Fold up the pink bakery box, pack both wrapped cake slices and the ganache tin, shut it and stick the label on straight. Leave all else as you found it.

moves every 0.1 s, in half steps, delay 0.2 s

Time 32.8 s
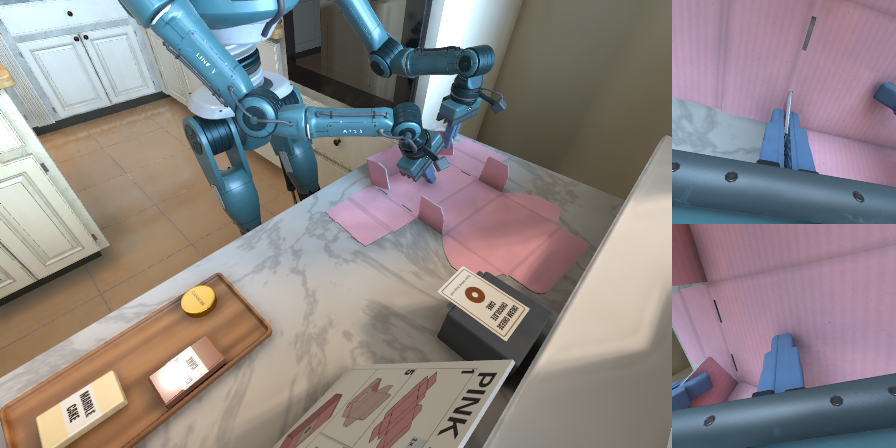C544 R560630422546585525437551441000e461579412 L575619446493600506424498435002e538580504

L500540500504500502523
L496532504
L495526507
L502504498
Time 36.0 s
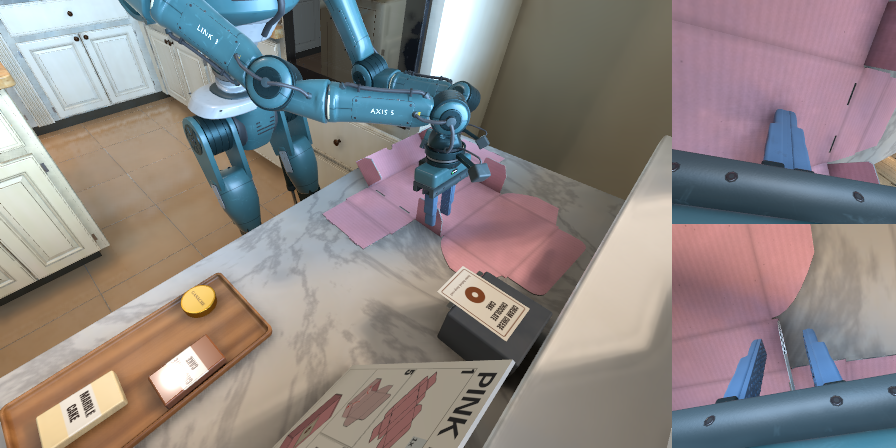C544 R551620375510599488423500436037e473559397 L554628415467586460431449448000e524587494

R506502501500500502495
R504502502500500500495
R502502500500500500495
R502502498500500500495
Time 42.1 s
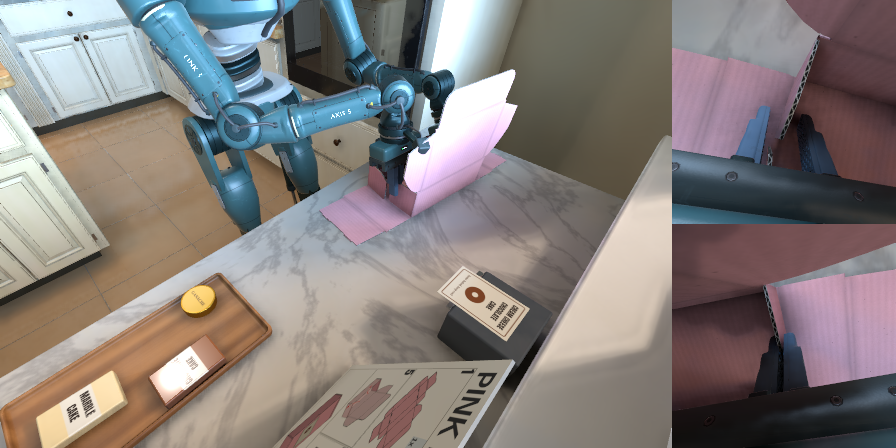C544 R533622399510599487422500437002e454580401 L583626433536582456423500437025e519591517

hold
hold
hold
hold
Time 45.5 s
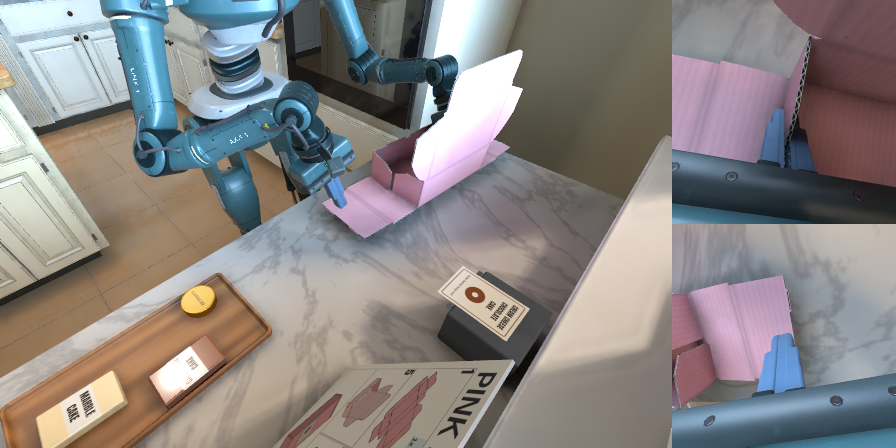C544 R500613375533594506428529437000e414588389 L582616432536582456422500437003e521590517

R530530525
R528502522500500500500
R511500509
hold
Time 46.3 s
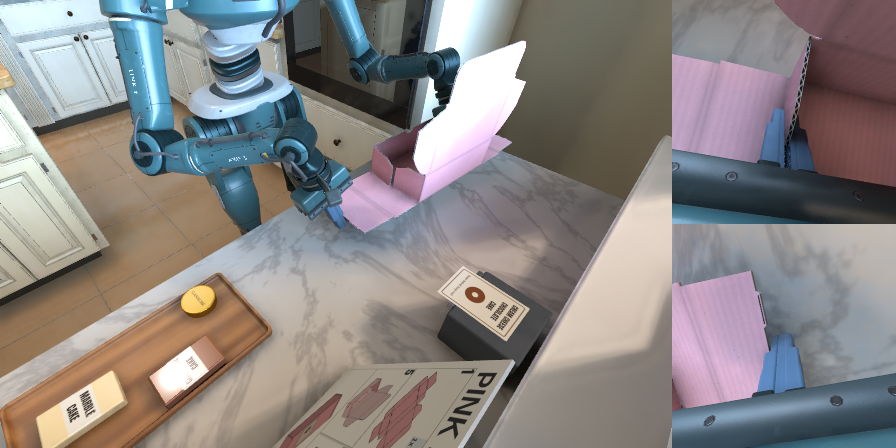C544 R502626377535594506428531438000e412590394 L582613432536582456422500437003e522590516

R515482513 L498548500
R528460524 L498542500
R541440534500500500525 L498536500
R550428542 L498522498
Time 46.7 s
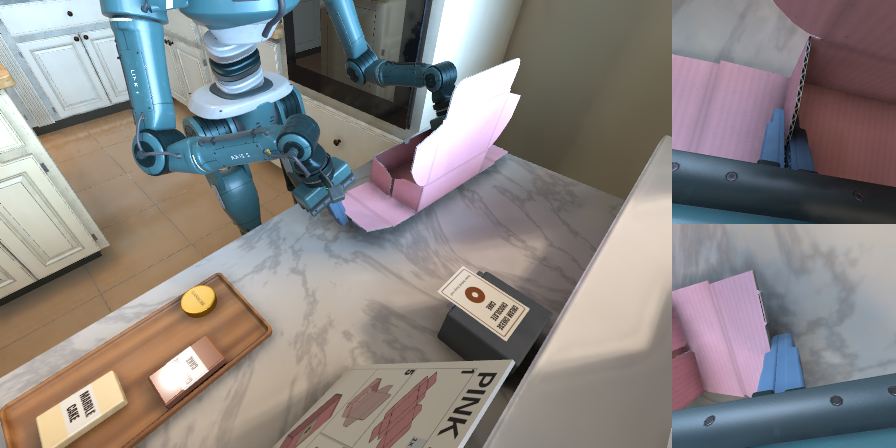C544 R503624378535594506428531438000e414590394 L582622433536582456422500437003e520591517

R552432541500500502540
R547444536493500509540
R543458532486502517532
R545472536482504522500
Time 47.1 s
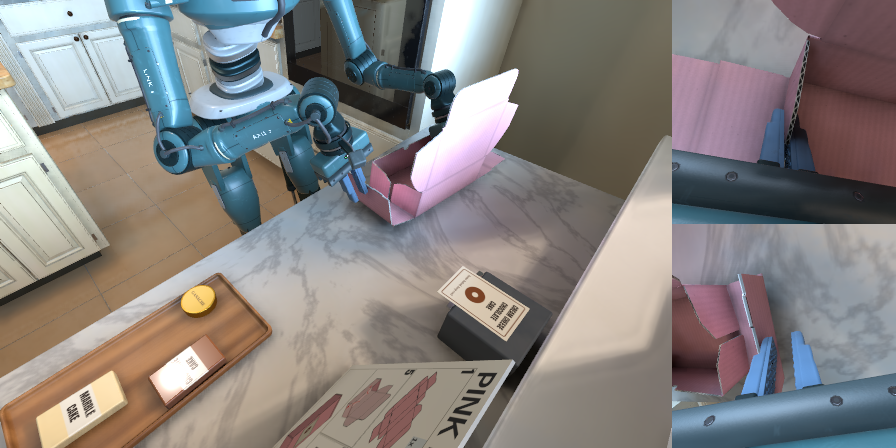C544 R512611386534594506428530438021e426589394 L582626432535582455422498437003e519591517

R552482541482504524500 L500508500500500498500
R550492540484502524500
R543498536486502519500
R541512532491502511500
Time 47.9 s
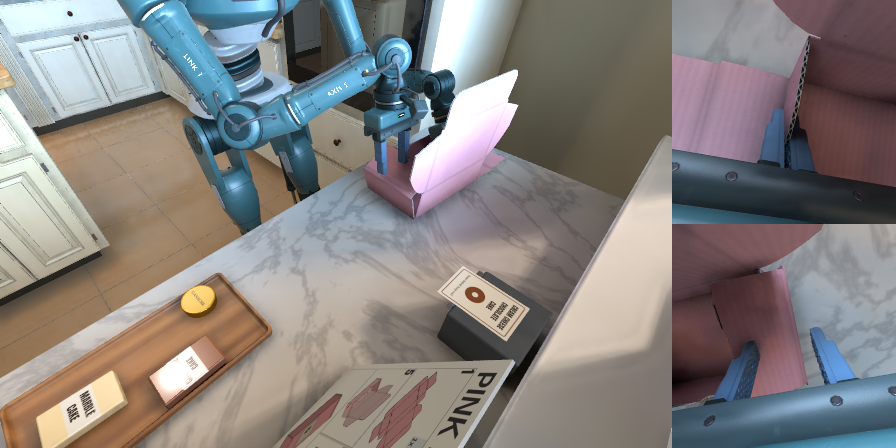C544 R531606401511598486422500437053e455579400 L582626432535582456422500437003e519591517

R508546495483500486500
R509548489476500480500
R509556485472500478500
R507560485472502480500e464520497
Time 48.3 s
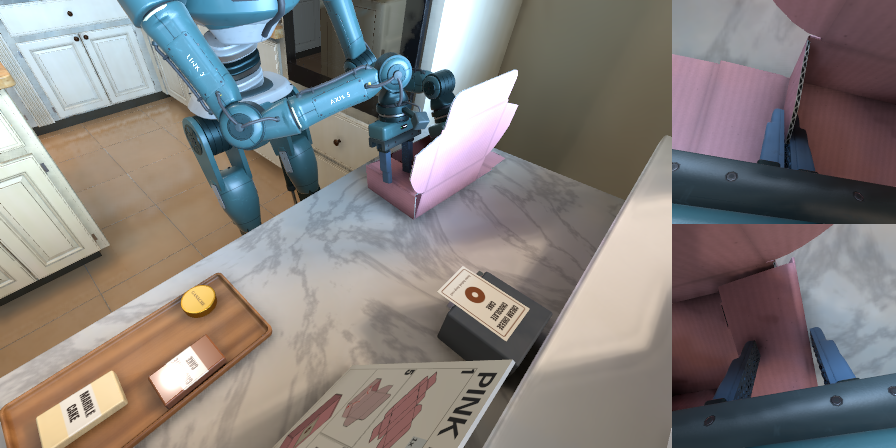C544 R534613403516597480423500437053e454581402 L582626432535582456422499437003e519591517

R503556486476502484460
R499530490487500489460
R495516492494500497460
R495504492498500500460
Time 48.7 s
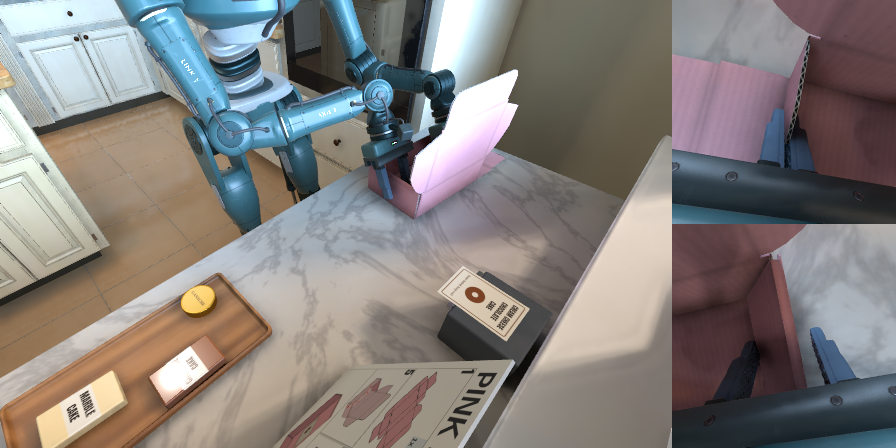C544 R536624401530588463422500437050e447585402 L582626432535582456422499437003e519591517

R493500493500500500500
R493496493
R493496491
R497494494
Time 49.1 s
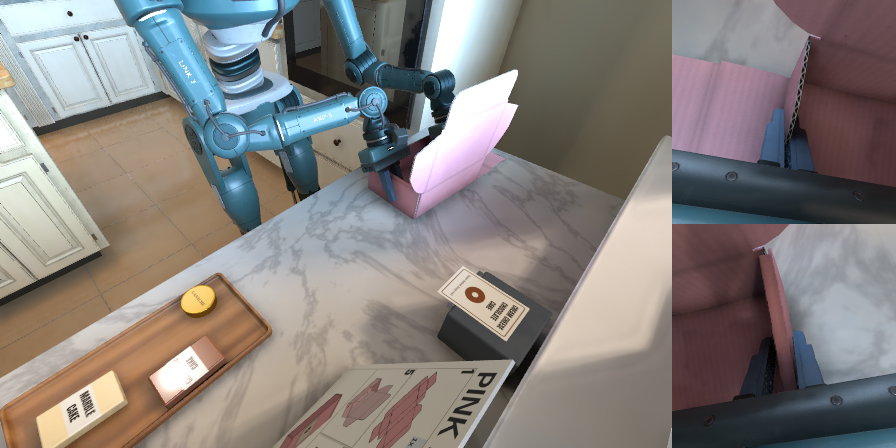C544 R535625400532587462423501437017e445586402 L582626432535582455422499437003e519591517

hold
hold
R500494498
hold
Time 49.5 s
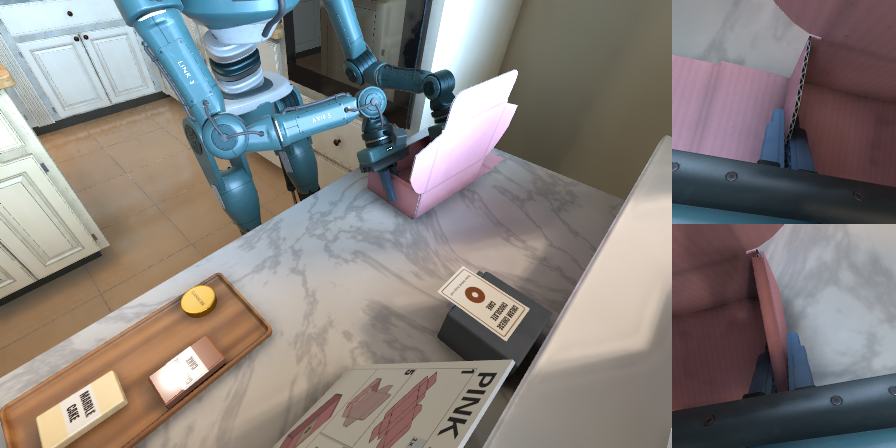C544 R534625398531587461422499437008e445586401 L582626432535582455422499437003e519591517

hold
R502502498495500490508
R504508498489500485500
R504516498
R502522500495498494500
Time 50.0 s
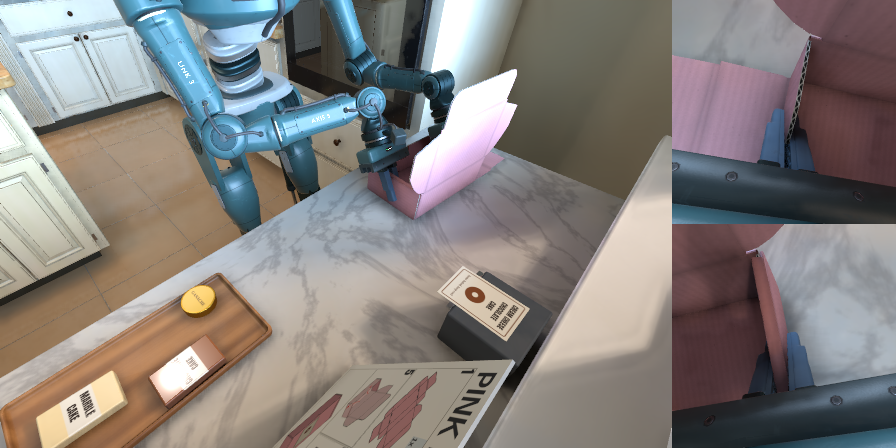C544 R534625398533585459422500437009e444586401 L582626432536582455422499437003e519591517

R500528502
R500532502500500498508
R500532502
R500526502
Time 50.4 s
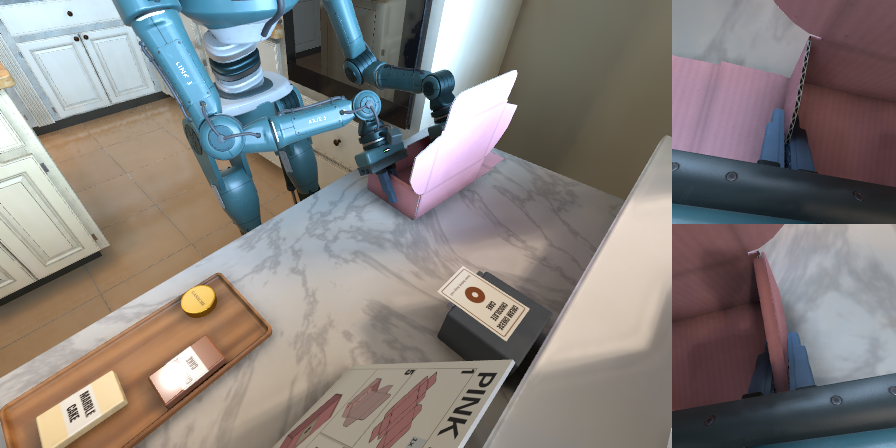C544 R534626398536582455422500437009e443587402 L582626432535582455422499437003e519591517

R500512500
R500500500
R500496502
hold
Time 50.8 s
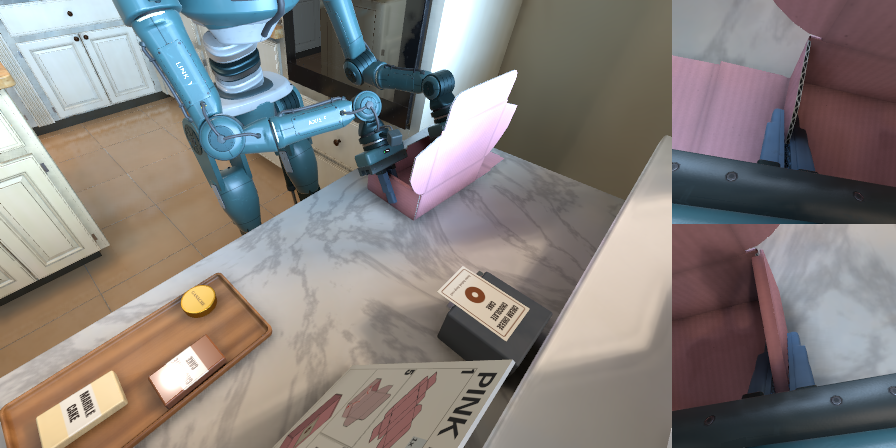C544 R534626398535583456422500437009e443587402 L582626432535582455422499437003e519591517

hold
R502498500500498498500
hold
hold
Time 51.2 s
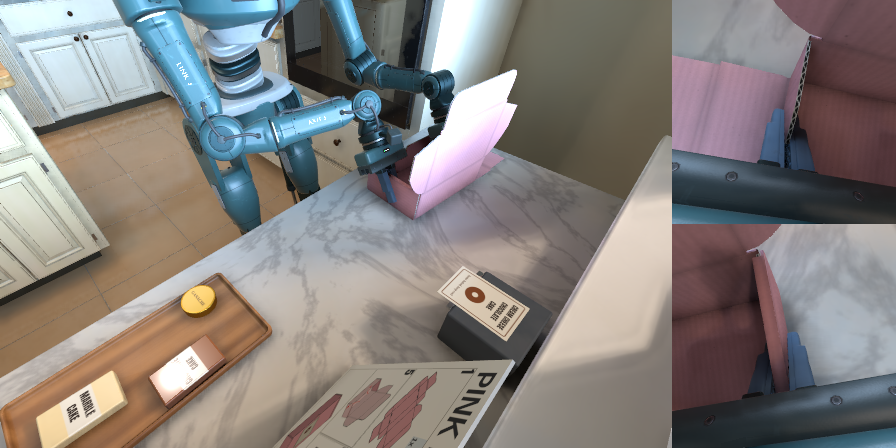C544 R534626398535582456422500437009e443587402 L582626432535582455422499437003e519591517

L500500500500500500500
hold
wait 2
R502500502500500498490 L500502500500500500532
hold
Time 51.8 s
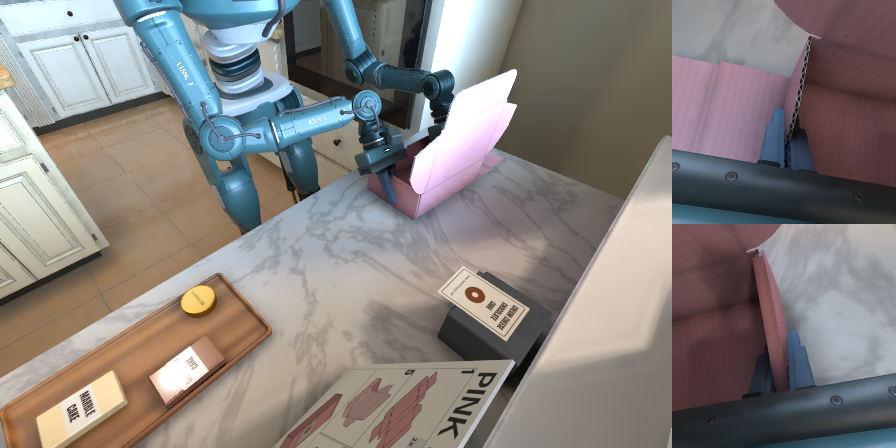C544 R534626398536582456422500437009e443587402 L582626432535582455422499437003e519591517

hold
hold
hold
hold
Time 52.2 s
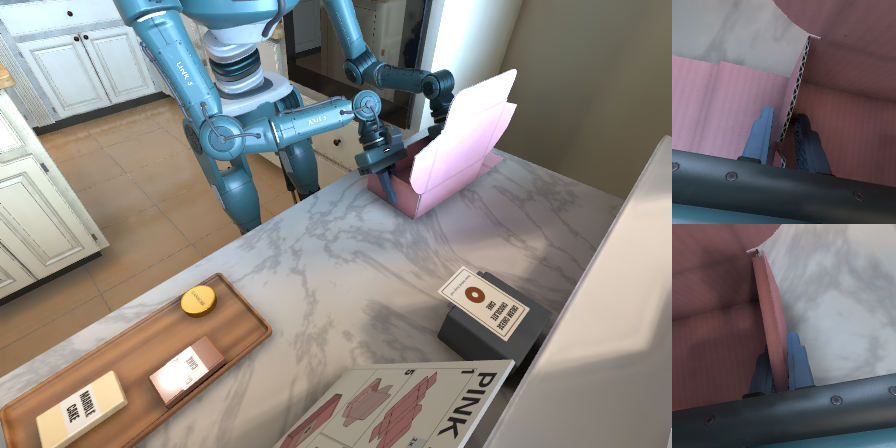C544 R534626398536582456422500437009e443587402 L582626432535582455422499437028e519591517

R500500500 L500500500
L495476509
L486444519500498498500
L478420526
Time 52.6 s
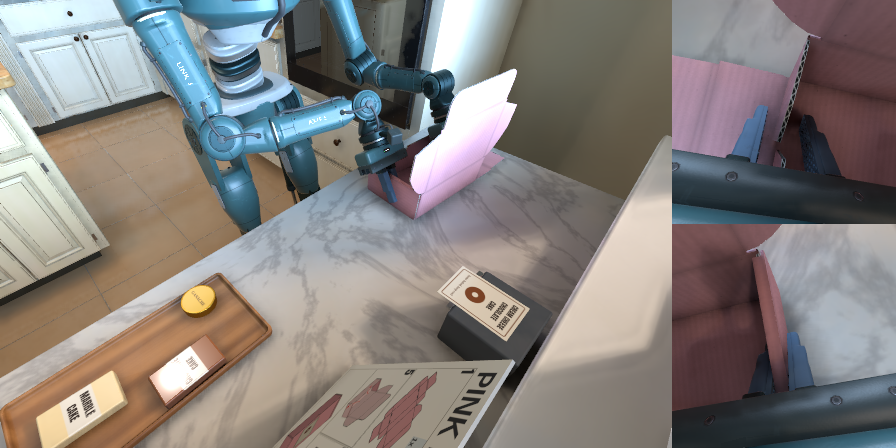C544 R534626398536582456423500437009e443587402 L582625432535582455422499437035e519591517

R498498498 L476414526
R482482482500496500500 L493424533503500508500
R460460459500490498500 L514440543503500516466
R447448443500488498500 L517462559506498526500
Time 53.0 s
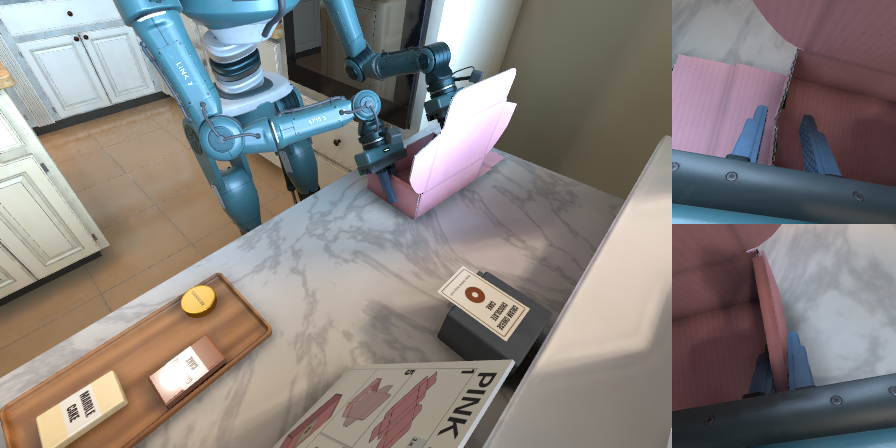C544 R534625398536582456423500437009e442587402 L577609437536582455423500437035e519590521

R442452439500488500500 L504482568507496535500
R440458437500486500500e434486440 L506510564510496539500
R438466435500486500500e428482440 L517536553510496541500
R458478454e450486460 L521560536510496541500
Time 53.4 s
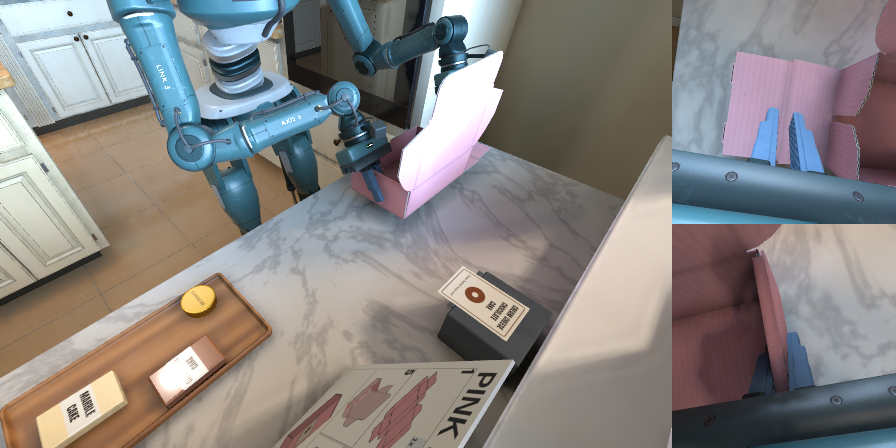C544 R523616386540582459429500430009e431587392 L579603450519589459425487435009e526587525

R484492481500498500500 L518570520508496539500
L511578511507498528500
L502576502
L487552487
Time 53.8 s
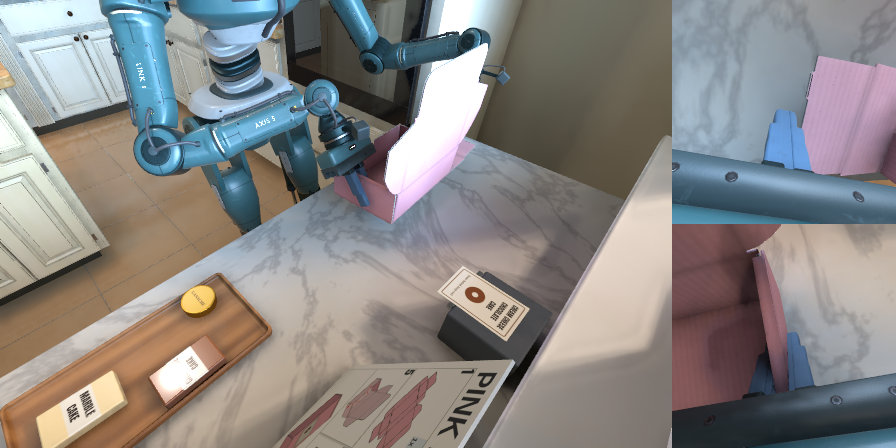C544 R516612378542582461433500426009e421584383 L583615456493593465433470432000e531584523

L471522472
R500500500 L476504474
L489500487
hold
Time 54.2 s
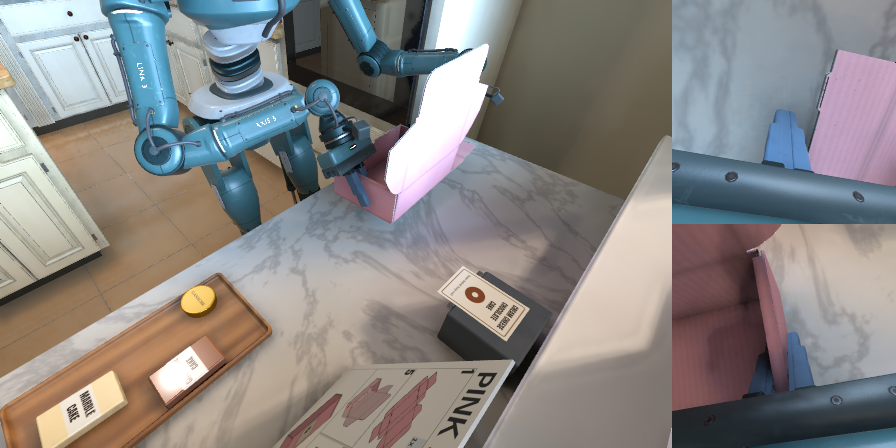C544 R516612378542582461432500426009e421584383 L580624453491594466433469432000e529586520

R500500502
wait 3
B499496500
B499491499
B498485499
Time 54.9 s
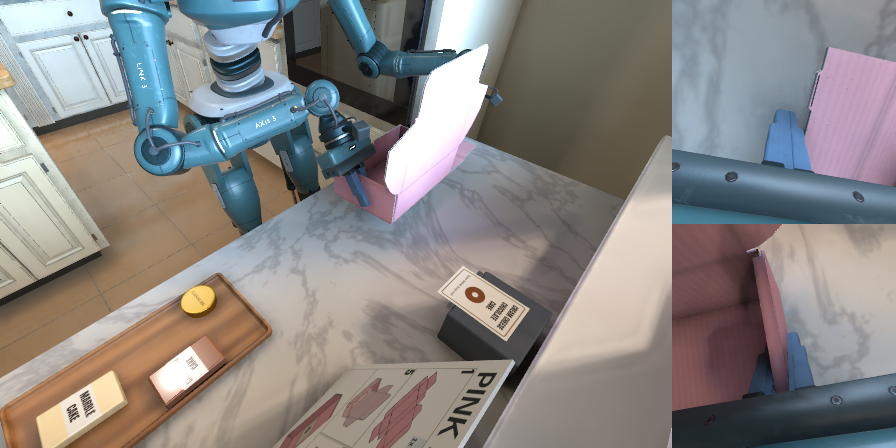C544 R516612378542582461432500426009e421584383 L579624452492594466433470432000e528586520

B497481498
B496476498
B496472498
B496469498
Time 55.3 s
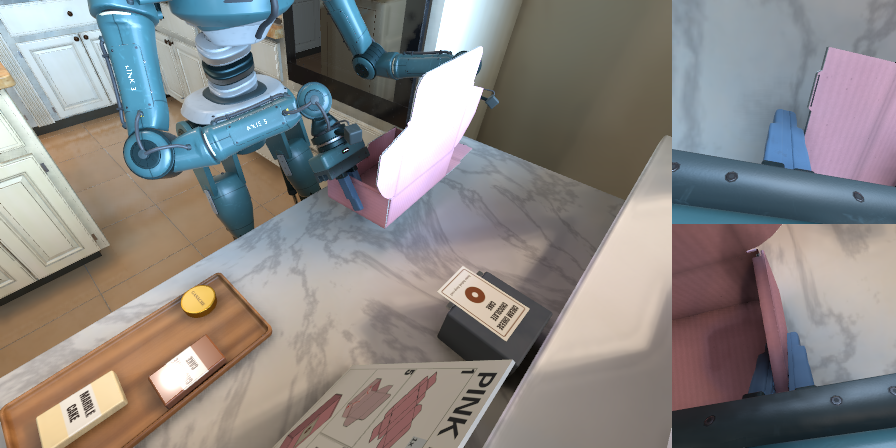C544 R511612375542582461432500427009e417584380 L575624449492594466433469432000e524586516

B495466497
B495464497
B494463497
B494463497
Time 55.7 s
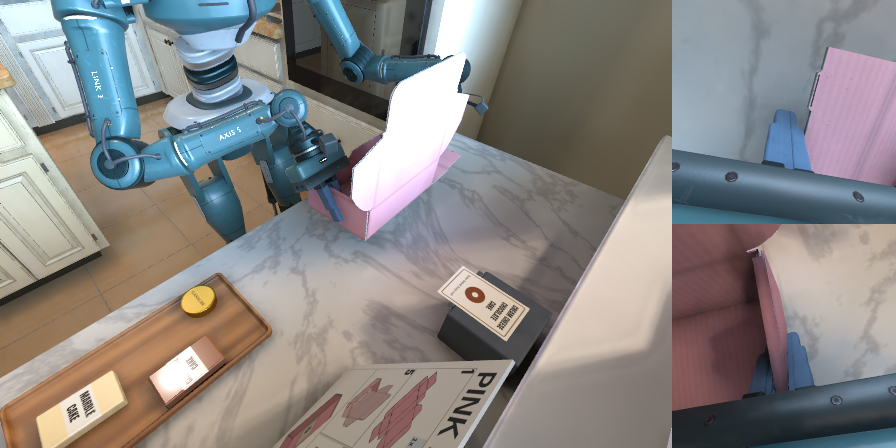C544 R501612366542582461432500427009e406584372 L565624439491594466433470433000e514586507

B494462497
B495463497
B495464497
B495467497
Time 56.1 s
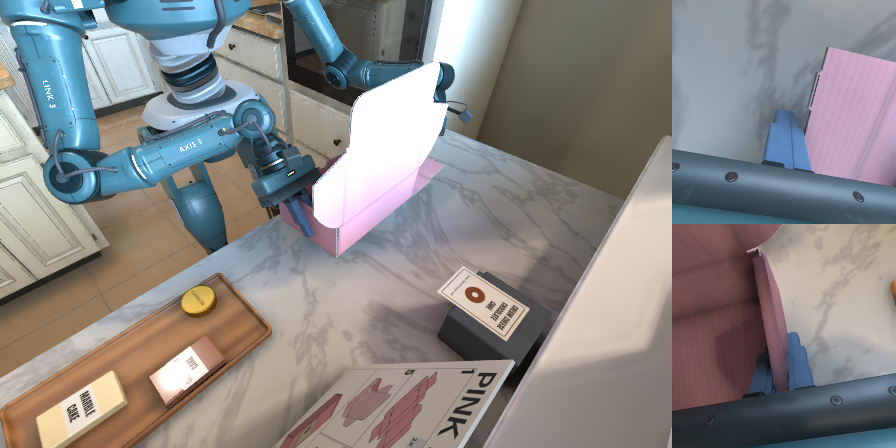C544 R487612356541582460431500428009e393584362 L552624428491594466432470433000e502586497

B496470497
B496474498
B497478498
B497483499
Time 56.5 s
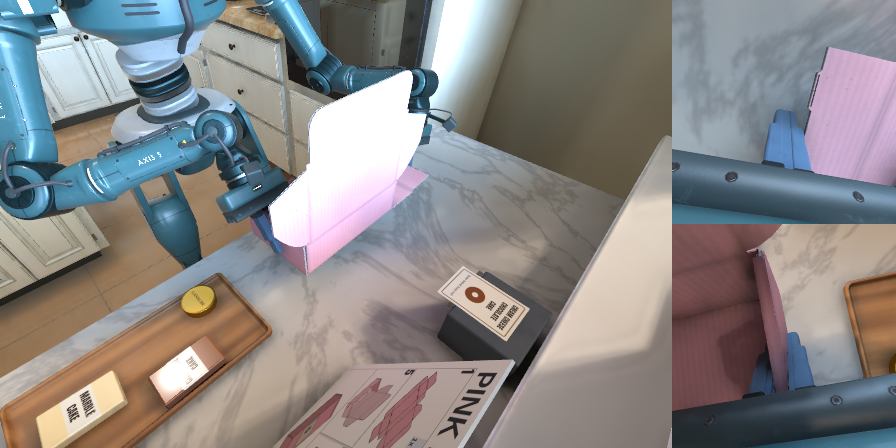C544 R475612346541582460430500428009e381584354 L540624418491594466431470434000e491586487

L500500500 B498488499
B499493500
hold
hold
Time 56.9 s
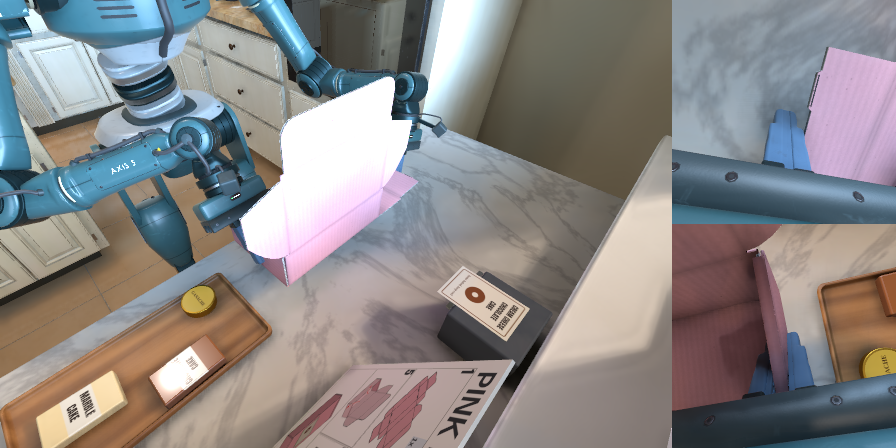C544 R468612341541582460430500429009e374584349 L534624413491594466431470434000e485586482

hold
hold
hold
R500524500 L498498498
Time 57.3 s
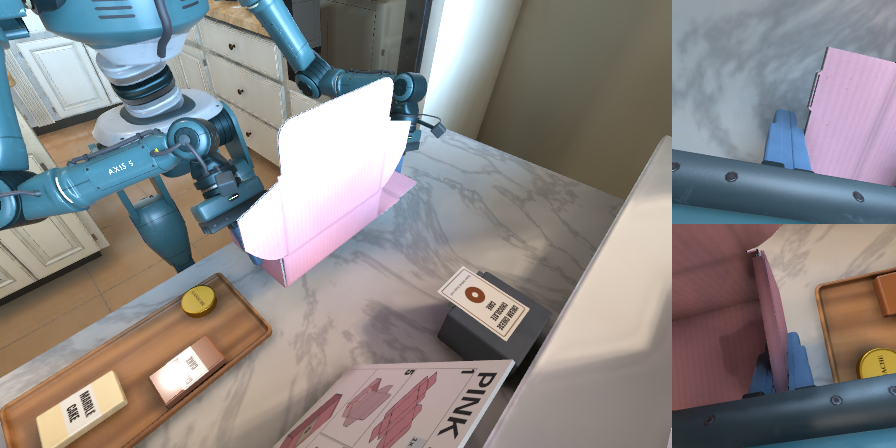C544 R468612341541582460430500429009e374584349 L534624413491594466431470434000e485586482

R500548500 L496496496
R500558500 L491492491
R500550500 L487484485
R500542502 L476462474
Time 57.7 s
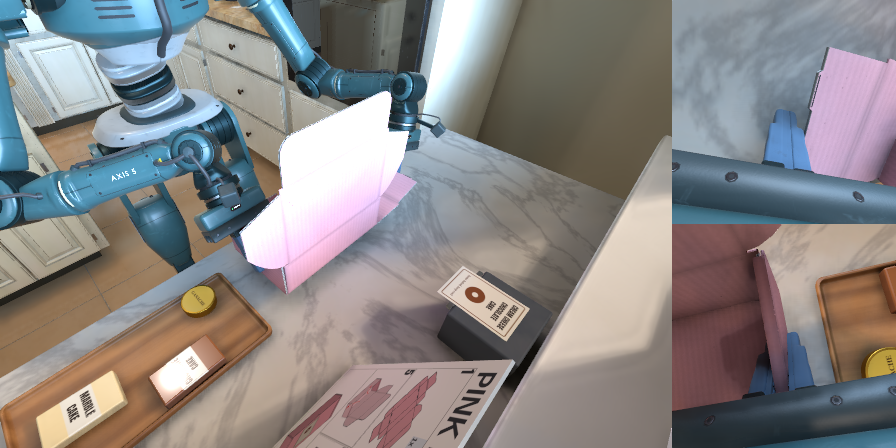C544 R468618341541582460430500428009e373585350 L533624412491594466431470434000e485586482

R500536502 L463440463500500500525
R500518500 L456428454
R500508500 L453432452502500500540
R500508500 L460446455509500493540e520490472
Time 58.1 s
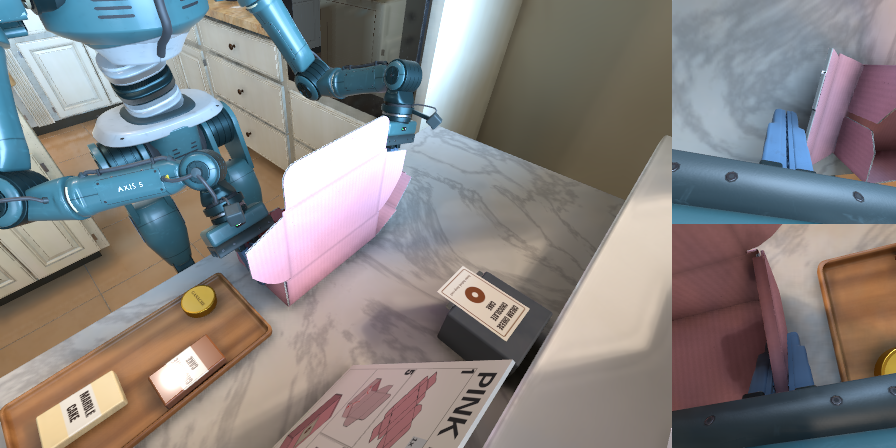C544 R468626341541582460430500429009e371586352 L527614406491594466431470434005e485587479

L464460461517498484536e537478483
L462472459520498478500e542472480
L456482456522498478500e539470466
L456490456520498480500e532472457
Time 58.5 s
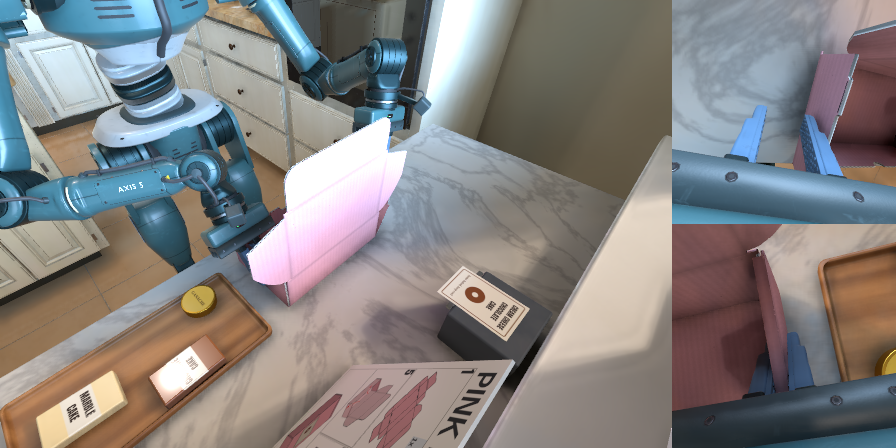C544 R468626341540583461430500428009e372586352 L519604397498597474430480431041e489584473

L460498459518498482500e522478454
L465514463e503492462
L465528463e487506471
L469538471
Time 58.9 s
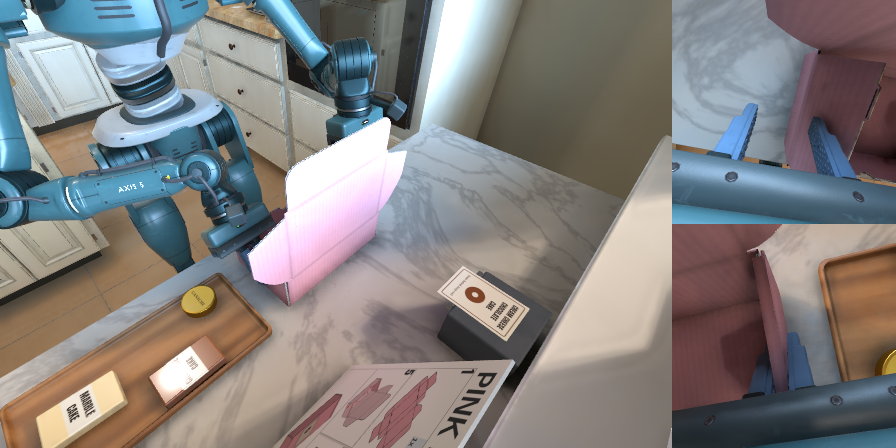C544 R468626341540583461430500428009e372586352 L510602389513598488430501429054e496579465

L480542480498500500500
L493546487491500493500
L501548490483500486500
L507550491476500478500
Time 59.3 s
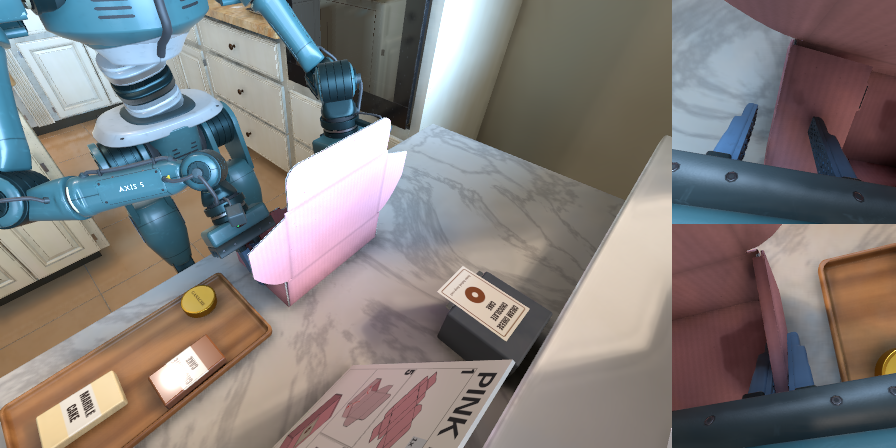C544 R468626341540583461430500428009e372586352 L505609384514598488430501429054e493580461

L511552493474500474500e471524553
L512550495476500476500e468524549
L512546499480502478460
L510532501489502485460
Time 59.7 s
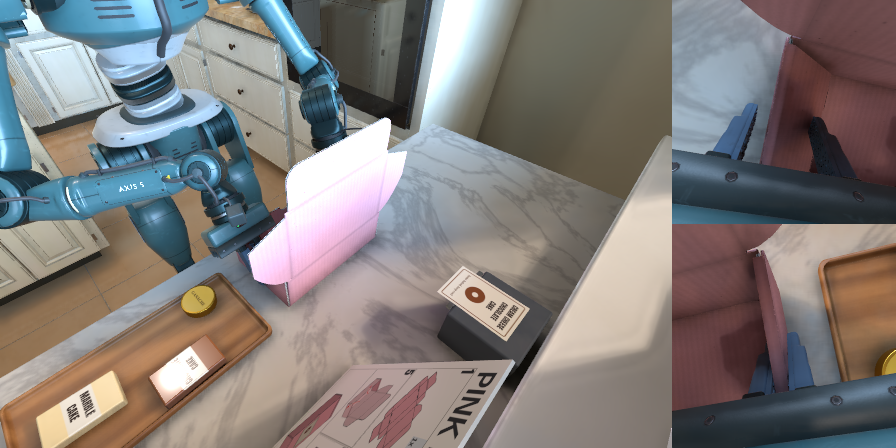C544 R468626341540583461430500428009e372586352 L506619381529592472430500428054e489584469

L508518503495500494460
L510506505500498500460
L511500509500500500464
L515498511
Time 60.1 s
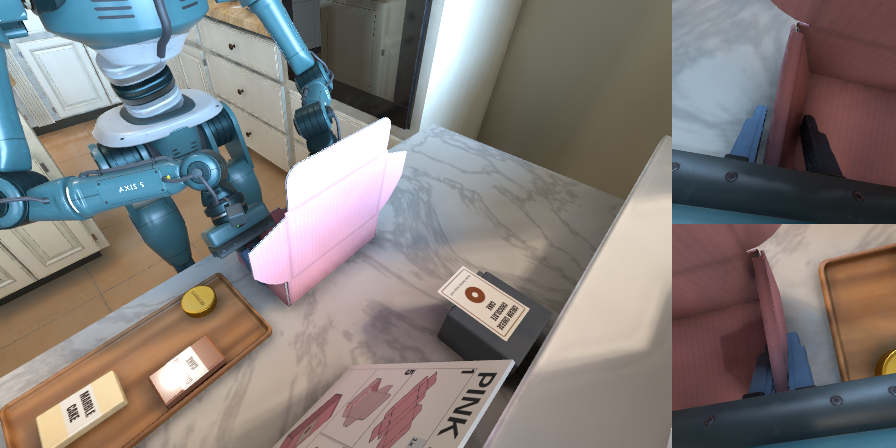C544 R468626341540583461430500428009e372587352 L507624381535587464430500429032e485587475

L513500509
L506498503
hold
hold
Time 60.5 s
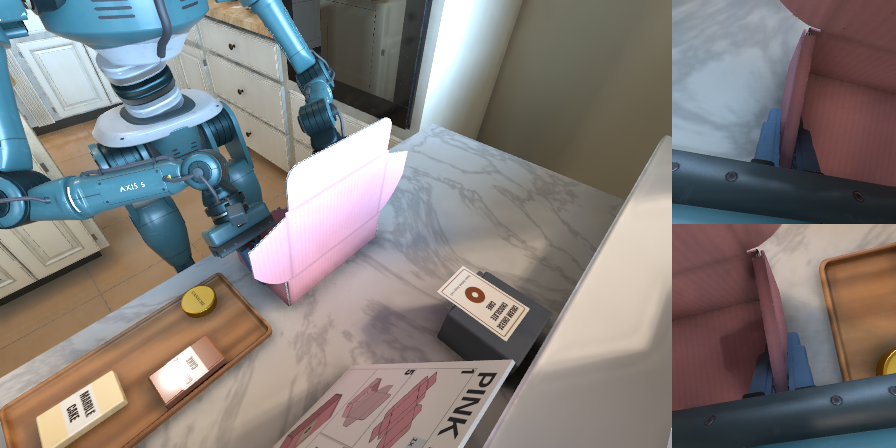C544 R468626341540583461430500429009e372587352 L509624383535586464430499429009e486586477

L506498501
L506498501502500500500
hold
L504500502
L504500502500500498508
L504506500493500493500
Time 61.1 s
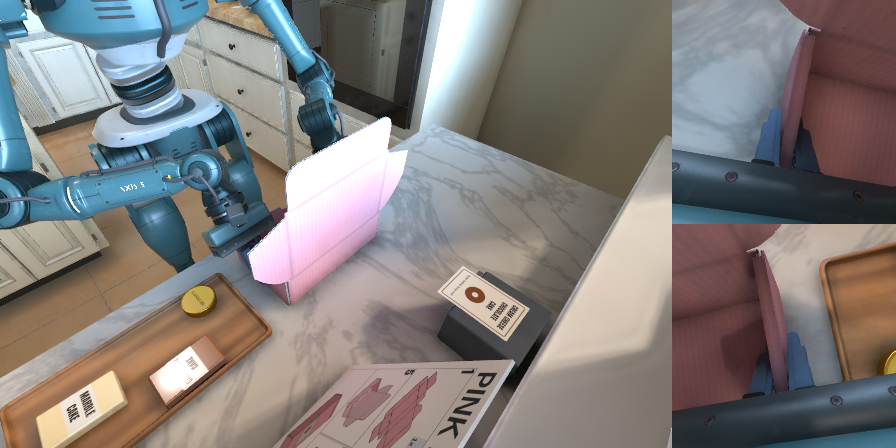C544 R468626341540583461430500429009e372587352 L509623383536586465430500429009e486586477

L504512498489500487500
L504518498491500489500
L502526500
L500532502500500500508
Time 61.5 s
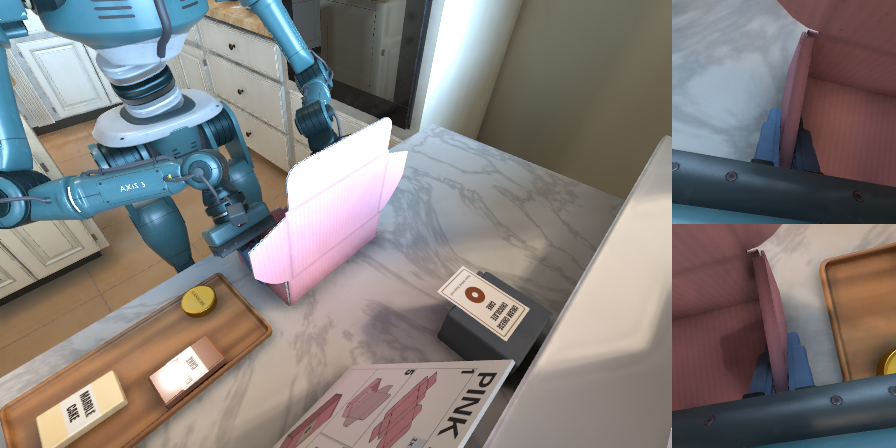C544 R468626341540583460430500429009e372587352 L510624382540583460430500429010e485587478

L500536502502500500500
hold
L502528502
L502516502
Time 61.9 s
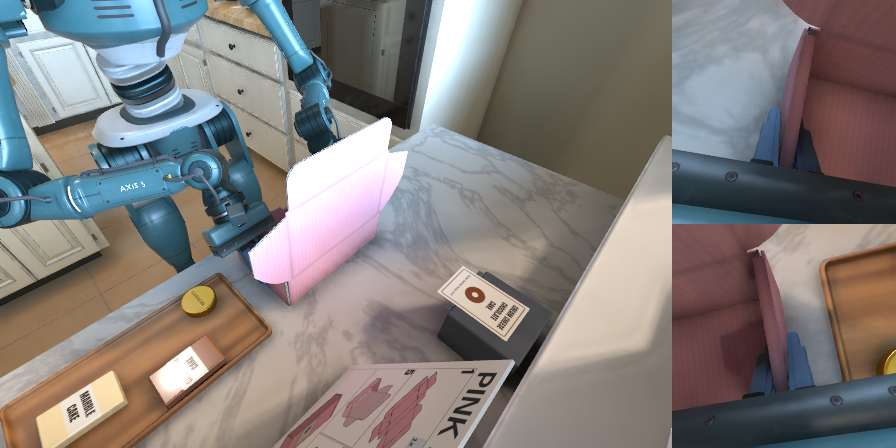C544 R468626341540583460430500429009e372586352 L510625382540582460430500429010e484587479

L502502500
L502498500
hold
hold
